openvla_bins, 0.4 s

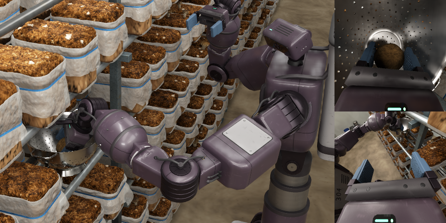R 118 -291 1922, -61 57 -55, -78 -32 54, 94. L -314 106 1686, -58 64 50, -21 -71 67, 66. Camera 2035, 4 -88 -48

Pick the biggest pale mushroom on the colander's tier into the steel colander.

128 128 128 128 128 128 255 128 130 129 128 130 128 172
